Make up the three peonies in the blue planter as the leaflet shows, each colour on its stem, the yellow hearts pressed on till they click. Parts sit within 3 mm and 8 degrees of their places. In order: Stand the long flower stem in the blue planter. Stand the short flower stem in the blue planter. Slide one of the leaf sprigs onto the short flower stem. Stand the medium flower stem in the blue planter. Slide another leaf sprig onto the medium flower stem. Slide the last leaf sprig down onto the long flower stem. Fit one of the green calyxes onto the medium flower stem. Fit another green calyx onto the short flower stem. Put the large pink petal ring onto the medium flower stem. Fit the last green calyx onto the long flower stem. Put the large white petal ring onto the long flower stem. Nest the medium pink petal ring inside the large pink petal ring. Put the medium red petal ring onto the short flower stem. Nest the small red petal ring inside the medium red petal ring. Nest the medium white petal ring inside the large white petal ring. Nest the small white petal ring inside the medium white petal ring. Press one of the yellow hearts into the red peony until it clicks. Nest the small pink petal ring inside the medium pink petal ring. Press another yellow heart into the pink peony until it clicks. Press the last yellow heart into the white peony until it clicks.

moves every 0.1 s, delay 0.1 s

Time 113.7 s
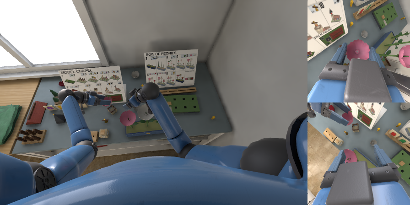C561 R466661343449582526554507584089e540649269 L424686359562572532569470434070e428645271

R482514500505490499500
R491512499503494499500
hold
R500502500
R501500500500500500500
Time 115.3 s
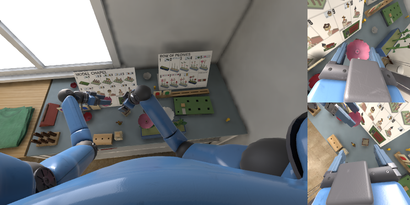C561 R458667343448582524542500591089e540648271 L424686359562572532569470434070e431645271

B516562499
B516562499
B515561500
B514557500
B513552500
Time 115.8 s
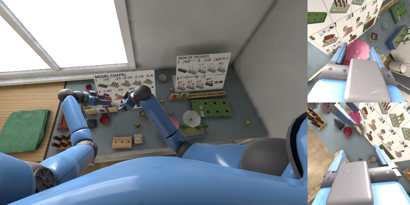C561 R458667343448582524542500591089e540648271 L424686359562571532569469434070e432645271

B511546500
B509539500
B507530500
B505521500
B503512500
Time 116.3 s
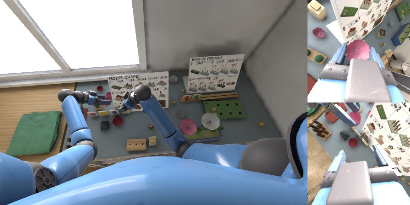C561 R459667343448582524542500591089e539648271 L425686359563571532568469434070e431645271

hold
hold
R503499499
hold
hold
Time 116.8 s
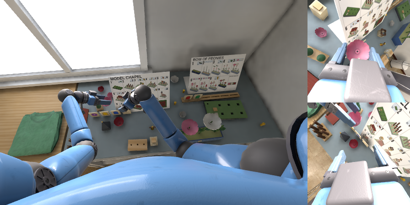C561 R458667343448582524542500591089e536648271 L424686359562572532569470434070e427645272

hold
R492508499
R486518498499499500500
R479529499
R472538500500499500500
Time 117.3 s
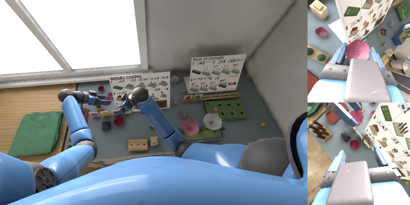C561 R454673342448582523541501591089e536648271 L424686359562571532569470434070e428645271

R469545500501499499500
R470549500
R472550498
R476549495501500501500
R483544494
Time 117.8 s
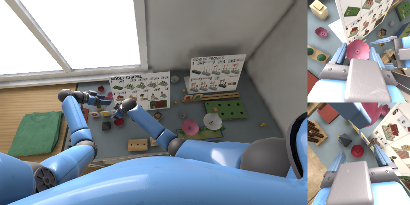C561 R438699342448583523540500592089e528645274 L424686359562572532569470434070e429645271

R490537494
R495526496
R498516498500501501500
R500508499
R500502499500500500500
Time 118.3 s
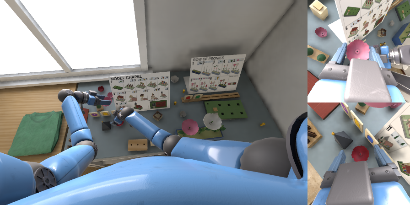C561 R434715340448582524541500591089e523643277 L424686359562572532569470434070e428645271

hold
hold
R501509500
R502519499
R502523499
R501522500
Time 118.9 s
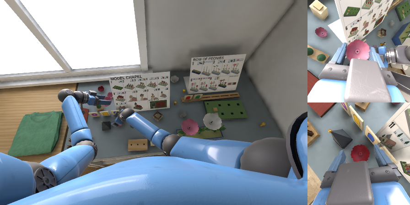C561 R434719340448582524541500591089e522642278 L424686359562572532569470434070e428645272

R500518500
R500513500
R501507500
hold
R501500499
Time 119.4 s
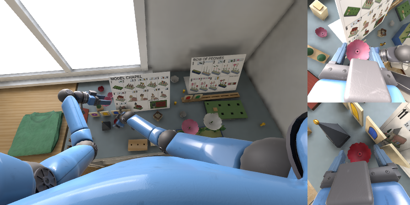C561 R434728340448582524541500591089e517639281 L424686359562571532569470434070e428645271

R500500499500500500460
R500500499500500500460
R500500500500500500460
hold
R500499500500500500460
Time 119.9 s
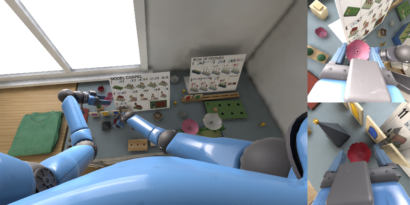C561 R434728339448582524541500591087e517639281 L424686359562571532569470434070e428645271

R500499500500500500460
R500500500500500500490
R500500500500500500490
R500500500500500500490
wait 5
R500488500 L501489499
R502474501 L503476497500499500500
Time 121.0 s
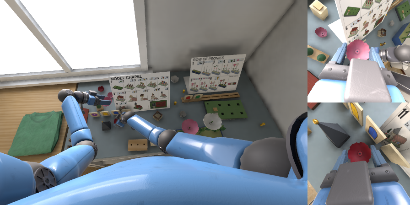C561 R434728340448582524541500591070e517639282 L424686359562571532569470434070e428645272

R511463506499502500500 L509463491500498498500
R521457513497505500500 L516454484499497496500
R531456520496508500500 L525454476499495495500
R539460525496509501500 L533460470499494493500
R546465527496510501500 L539466466498495491500
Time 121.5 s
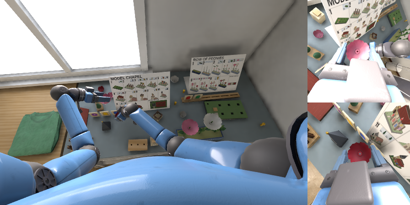C561 R443708345449583524547503588070e528645276 L431666352563569535571466438070e432648265

R549469527496510500500 L542471465498496490500
R551472527497510501500 L544474464498498490500
R553474526497510501500 L546476463498499490500
R555476523497510501500 L547478463498501490500
R557477521498510501500 L548479464498503490500
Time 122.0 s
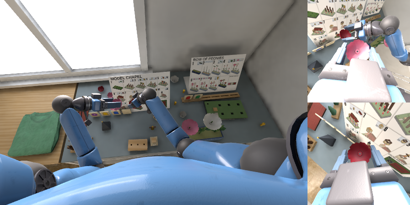C561 R469691359452583528562510578070e539648275 L454650333571560538569453445070e443652247

R558479519499509501500 L550481464498506491500
R559481517499509501500 L551485465499510493500
R560481514499509501500 L552492469501514495500
R561482511500509501500 L552499475503519498500
R562484508500509501500 L550508484505522502500
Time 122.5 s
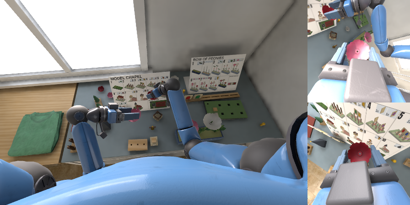C561 R501680369455583534575513565070e547649274 L481641314583550525554444437070e448652232

R562485505500509500500 L547516492508524505500
R562486502501509500500 L544519499510524506500
R563486498501508500500 L541520503511524507500
R563487494501508500500 L540520504511524507500
R563488490502508499500 L541519504512523507500
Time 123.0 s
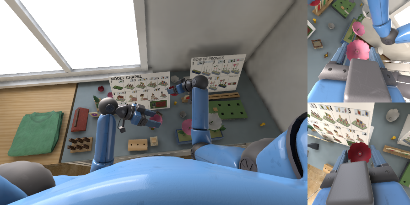C561 R535671370460582542584514552070e555650271 L507649310582557496524459412070e446652242

R563489485502508499500 L542517504513523507500
R562490481501507498500 L542515504513523506500
R560491477501506498500 L542513503513523506500
R558492473502506498500 L542511501513523506500
R555493469502506497500 L543508499512523505500
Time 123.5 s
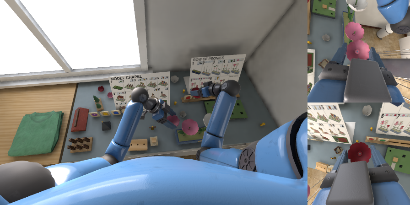C561 R569665361468581549591511541070e559651266 L530658312568569477486481403070e456650260

R553495464501505496500 L542506497512523505500
R549497459501503496500 L536504496511520504500
R544499454501502496500 L530502495509516503500
R536504449500499496500 L520502496506512502500
R528509448500496496500 L512502497503507501500
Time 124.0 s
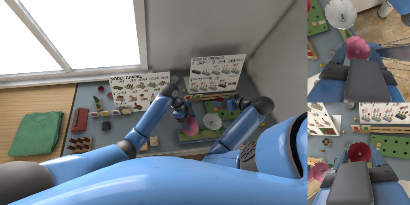C561 R597662340477581554594504534070e560652258 L550662310551580469450498413070e472643272

R516516455500494497500 L505501499502503500500
R506521466500493499500 L500500500501501500500
R501521480499495499500
R499517492499497499500
R500510498
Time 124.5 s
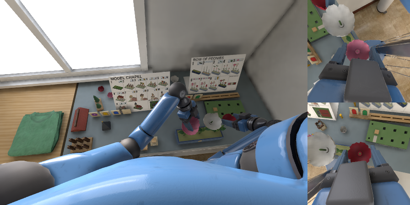C561 R605671319475582552590500543070e555652252 L554662309548582468444500417070e475641273

hold
hold
hold
R499508499 L500508499
R499515499 L500515499
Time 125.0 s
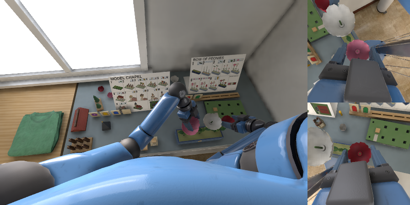C561 R605673319475582551590500544070e554652251 L554662309548582468444500417070e475641273

R500515500 L500515499
R500512500 L500512499
R500510500 L500510500
R500508500 L500507500
L500504500
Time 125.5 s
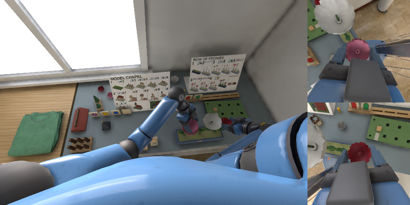C561 R605681319475582551590500544070e552652250 L554669309548582468444500417070e473643271

hold
hold
hold
R500504500 L500504500
R500509500 L500508500
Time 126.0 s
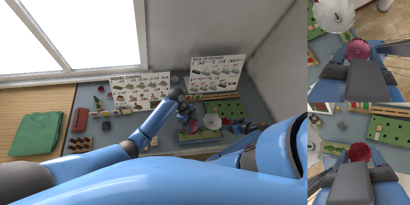C561 R605682319475582552590500544070e551652250 L554671309548582468444500417070e473643271

R500509499 L499508500
R500507499500500500514 L499507500500500500514
hold
R500501500
hold
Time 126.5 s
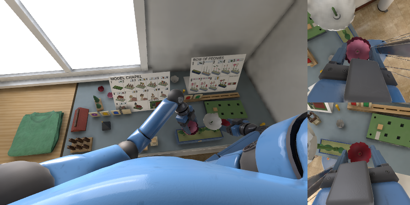C561 R605686319475582552590500544070e551652250 L554674309548582468444500417076e473643271

hold
hold
hold
hold
hold
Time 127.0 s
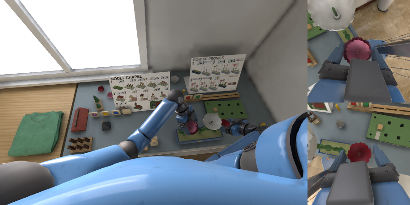C561 R605686319475582551590500544084e551652250 L554674309548582468444500417084e473643271

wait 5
R499498500 L500499500
R499492500 L500492500
R500486501500500501505 L499484501500500500483
R504485506499500501500 L494484507
R506487514497500501500 L487486516500499499500
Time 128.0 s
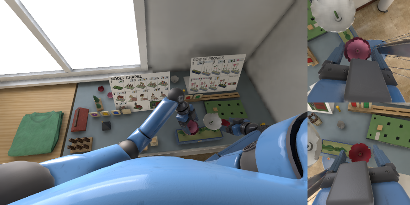C561 R605682319475582551590500544084e552652250 L554671309548582468444500417084e473643271

R510486529495501502500 L477487529500498497500
R514485541493503503500 L468487540499497496500
R514483550493504502500 L462487545499496497500
R511482554493505501500 L459488546500494497500
R507480555494506501500 L458488546500493498500
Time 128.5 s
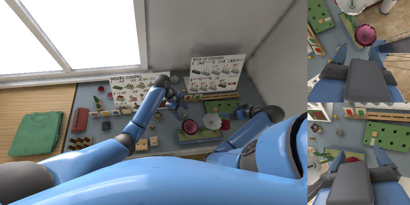C561 R610674336473586544591508540089e567650263 L539663326553579470448502415067e469641279

R504479555496507501500 L456488544500492498500
R502478555497508500500 L456488544501490499500
R499477555498508499500 L456489543500489500500
R497477555499508499500 L456488543500488500500
R496477555500508499500 L455488543499487500500
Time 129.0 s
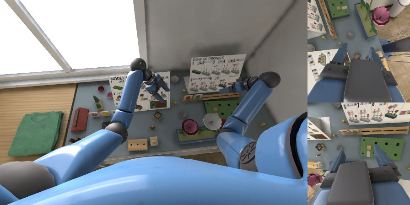C561 R612663367478589539596512527089e580641286 L515657351560577480464504407067e460637290

R494476554501509499500 L454488544499485501500
R492474554502509499500 L454487544499483502500
R491473553503508498500 L454486543499482503500
R491472553504508498500 L454486543499481503500
R491471552505509498500 L454486543498479503500
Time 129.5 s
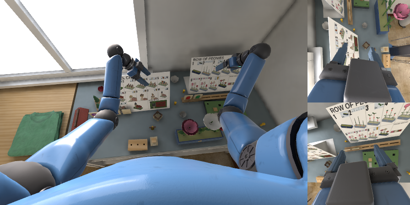C561 R608650398486589543599510512089e582627306 L490650375562578496492501400067e449629302

R491470552505509497500 L454485543498478503500
R491469550506508496500 L455483543498477503500
R491468548508507496500 L455482544498476503500
R493471541508506496500 L455481544499474503500
R496474532507505496500 L456481542500474504500
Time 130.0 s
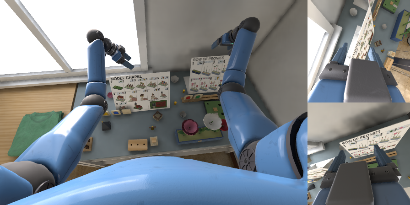C561 R603633426498585553600504497089e579610323 L464641400555582517534497406067e439617313

R498481522505503497500 L462481537500477503500
R500488514504502498500 L471483531501480502500
R501494506 L481487522501485502500
L489492513501491502500
L495496506501496501500
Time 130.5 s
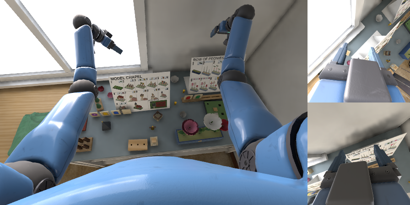C561 R601624438505580560600500491089e577601329 L445632418541584536568499427067e434604321

hold
hold
hold
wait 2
L501499499
hold
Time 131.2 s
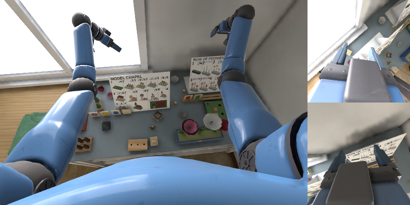C561 R601624437505580560600500491089e577602329 L444632420539584538571500429067e433603321

hold
L500500500
hold
B500503500
B500512500
B500525499
B499537499
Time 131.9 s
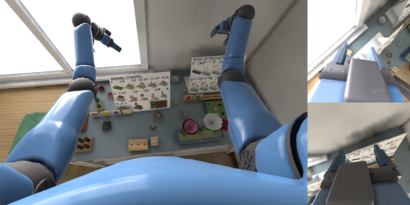C561 R601625437505580560600501491089e575602329 L444631420538584538571500429067e432603321

B499547500
B499553500
B499556499
B499556499
B499553499
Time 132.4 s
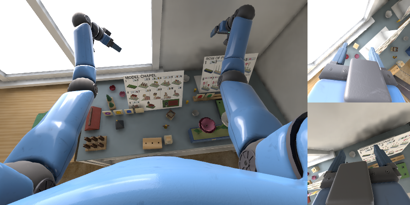C561 R602624438505580560600500492089e578601329 L444632420539584538571500429067e434603321

B499546499
B500536500
B500525500
B500513500
L505499500
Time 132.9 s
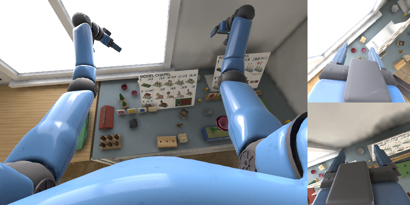C561 R602624438505580560600500491089e578602329 L445632420539584538571499429067e435603321

hold
hold
hold
L497500499500499500500
hold
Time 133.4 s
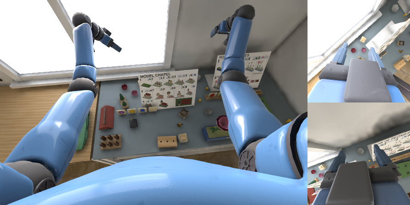C561 R601625437505580560600501491089e575602329 L444631420538584538571500429067e432603321

hold
hold
hold
hold
R501501500 L501501500
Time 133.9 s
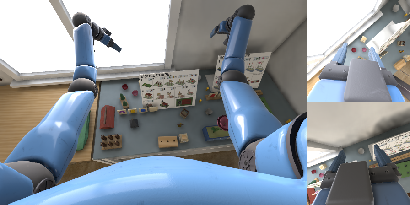C561 R601624438505580560600500491089e577602329 L444632420538584539571500430067e434604321

R499503499e500504500 L499504499e500504500
R498507499e500509500 L498508499e500509500
R498512500e500513500 L498512500e500513500
R500515500e500516500 L500515500e500516500
R501519500e500519500 L501518500e500519500
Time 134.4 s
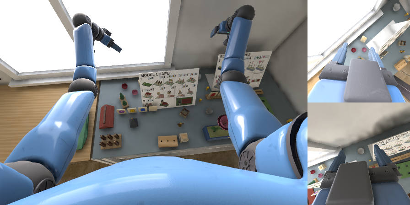C561 R601624438505580560600500492089e577602329 L444632420538584539571500430067e434604321

R501522500e500521500 L501522500e500521500
R500525500e500522499 L501525500e500522499
R500523500e500521499 L500523499e500521499
R499520499e500520500 L499520499e500520500
R500518499e500520500 L499518500e500519500
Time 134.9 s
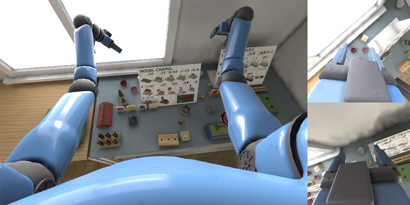C561 R601626438505580560600500492089e576602329 L444633420538584538571500430067e434604321

R500518499e500520500 L500519500e500520500
R500519500e500520500 L500520500e500521500
R500521500e500521500 L500521499e500521500
R500520500e500520500 L500519499e500520500
R500519500e500520500 L500519500e500520500
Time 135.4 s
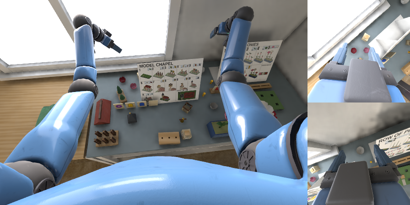C561 R601626437505580560600500491089e576602329 L444633420538584539571500430067e434604321

R500520499e500521500 L500521500e500521500
R500520499e500521500 L500520499e500521500
R500519500e500520500 L500519499e500520500
R500520500e500520500 L500520500e500520500
R500520500e500520500 L500520500e500520500
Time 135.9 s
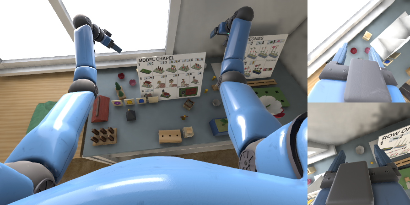C561 R601626437505580560600500491089e577602329 L444633420538584539571500430067e434604321

R500519500e500520500 L500519500e500520500
R500519499e500521500 L500520500e500520500
R500519499e500521500 L500519499e500520500
R500520500e500520500 L500520499e500520500
R500519500e500519500 L500519500e500520500
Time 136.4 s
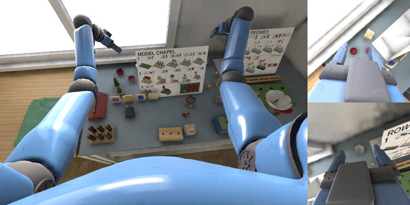C561 R601626437505580560600500491089e577602329 L444633420538584539571500430067e434604321

R500519500e500520500 L500519500e500520500
R500520500e500521500 L500519500e500521500
R500521499e500522500 L500521499e500522500
R500521499e500522500 L500522500e500521500
R500521500e500521500 L500521500e500521500
